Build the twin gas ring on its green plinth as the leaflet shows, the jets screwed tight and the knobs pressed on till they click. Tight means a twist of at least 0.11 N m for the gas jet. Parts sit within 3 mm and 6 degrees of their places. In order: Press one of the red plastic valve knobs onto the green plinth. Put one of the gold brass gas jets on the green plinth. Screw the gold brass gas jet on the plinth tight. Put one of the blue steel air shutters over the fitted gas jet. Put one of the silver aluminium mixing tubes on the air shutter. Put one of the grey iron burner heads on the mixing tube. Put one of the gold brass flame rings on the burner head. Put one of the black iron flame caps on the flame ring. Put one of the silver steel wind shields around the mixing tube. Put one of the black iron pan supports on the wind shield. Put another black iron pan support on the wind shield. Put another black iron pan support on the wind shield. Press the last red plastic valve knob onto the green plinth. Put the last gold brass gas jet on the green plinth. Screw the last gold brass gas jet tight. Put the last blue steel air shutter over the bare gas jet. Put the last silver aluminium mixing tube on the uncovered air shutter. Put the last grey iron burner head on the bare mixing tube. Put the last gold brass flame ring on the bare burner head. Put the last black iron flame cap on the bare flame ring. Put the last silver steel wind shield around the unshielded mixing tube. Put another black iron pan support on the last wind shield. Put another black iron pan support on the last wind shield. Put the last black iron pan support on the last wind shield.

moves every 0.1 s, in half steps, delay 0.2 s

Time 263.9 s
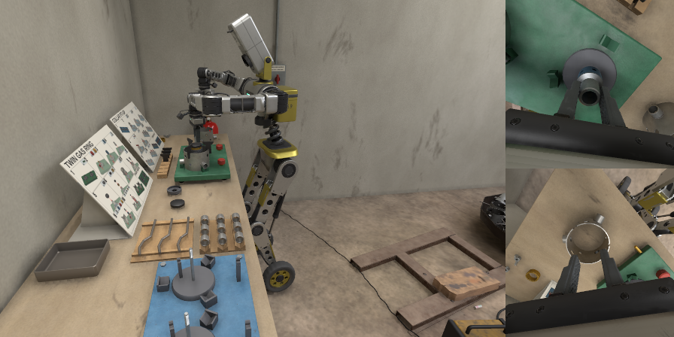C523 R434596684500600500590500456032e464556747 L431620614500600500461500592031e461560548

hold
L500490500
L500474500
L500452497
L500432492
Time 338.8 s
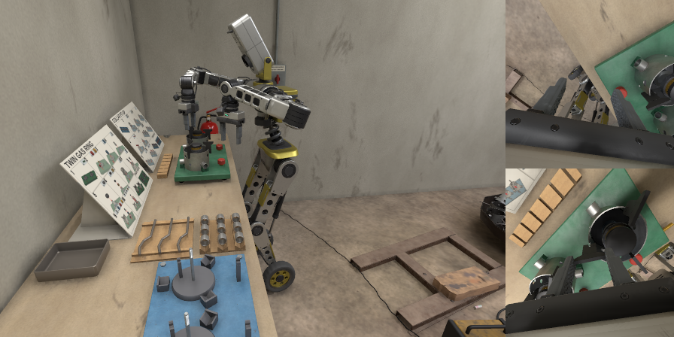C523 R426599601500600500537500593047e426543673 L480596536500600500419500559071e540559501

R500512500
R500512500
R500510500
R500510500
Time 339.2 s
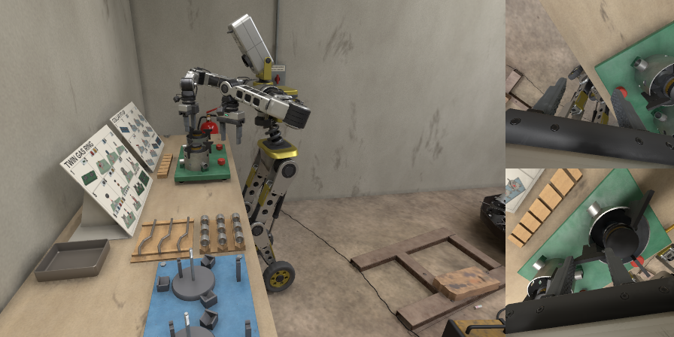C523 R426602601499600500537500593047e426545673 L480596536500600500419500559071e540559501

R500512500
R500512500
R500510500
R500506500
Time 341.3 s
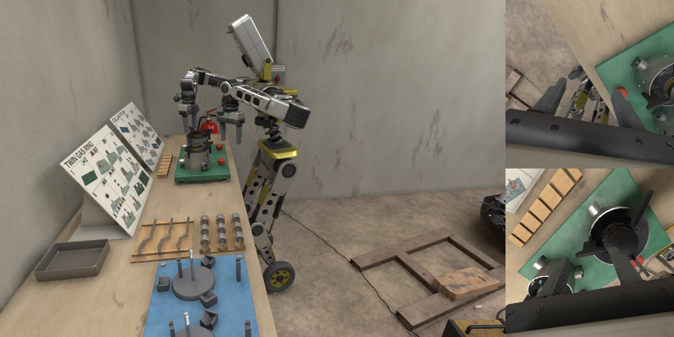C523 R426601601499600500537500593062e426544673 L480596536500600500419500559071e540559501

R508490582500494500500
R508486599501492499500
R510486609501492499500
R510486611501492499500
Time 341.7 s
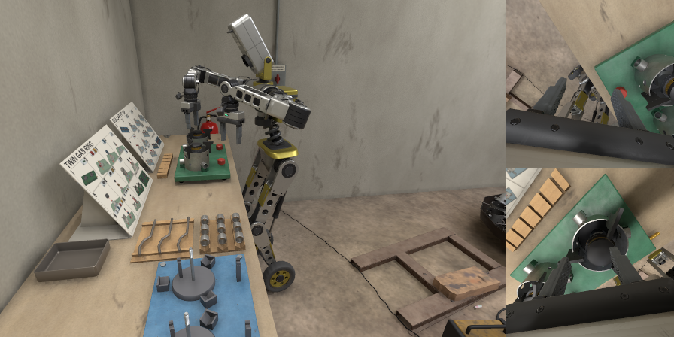C523 R427599613499600500535501594062e426543685 L480596536500600500419500559071e541559501

R510486611501492499500
R512484613501492499500
R512486613500492500500e555510607
R512486613501492499500e564514602
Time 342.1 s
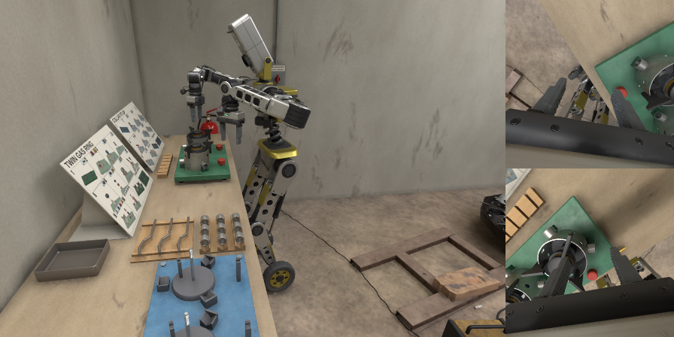C523 R429596636500600500530500596062e431544709 L480596536500600500419500559071e541559501

R510488611501492499500e570522594
R509492610503492500500
R510494606503492500500
R510500592501494499500
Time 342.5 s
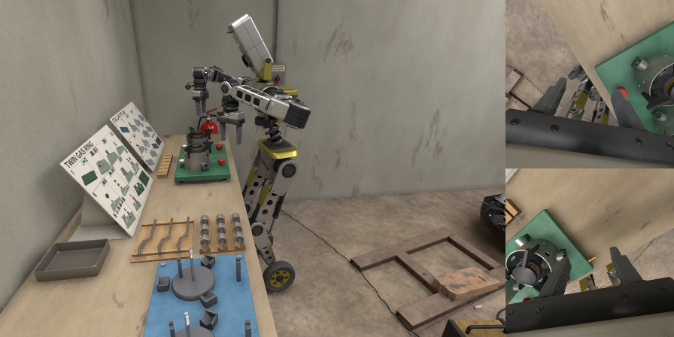C523 R432593660500600499524501597062e445548731 L480596536500600500419500559071e541559501

R506506575501496499500
R503512552
R502516532
R502512516
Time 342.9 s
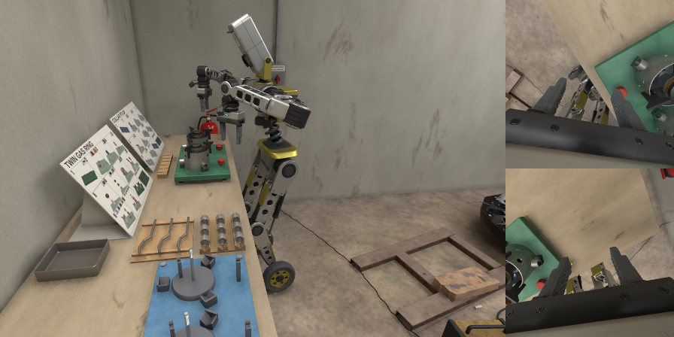C523 R434593680500600500520501598062e460555745 L480596536500600500419500559071e541559501

hold
hold
hold
hold
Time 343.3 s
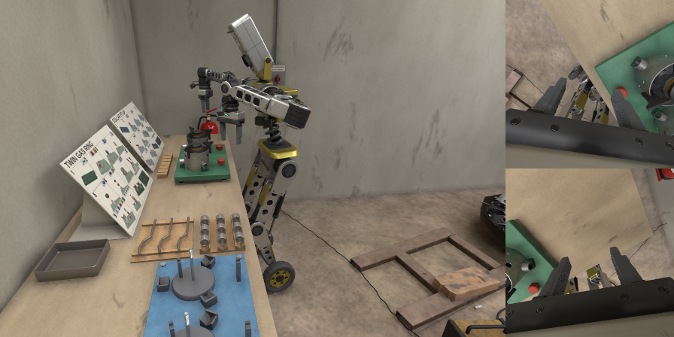C523 R434596684500600500519500598062e464557747 L480596536500600500419500559071e541559501

hold
hold
hold
hold
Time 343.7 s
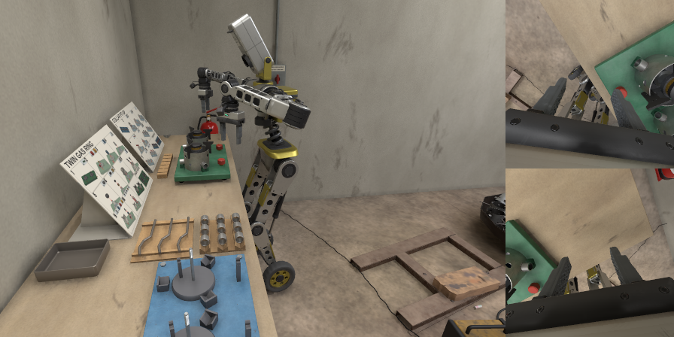C523 R434596684500600500519500598062e464557747 L480596536500600500419500559071e541559501

hold
hold
hold
hold
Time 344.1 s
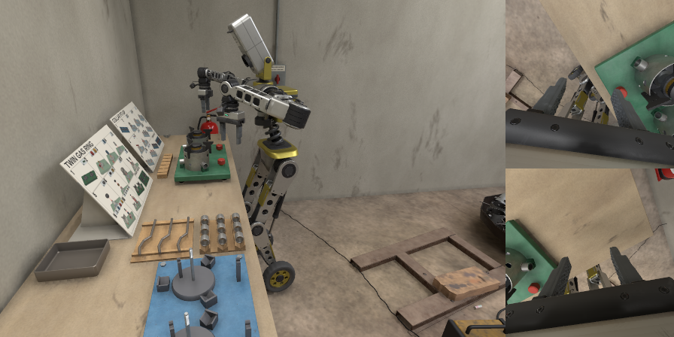C523 R434596684500600500519500598062e464557747 L480596536500600500419500559071e541559501

done
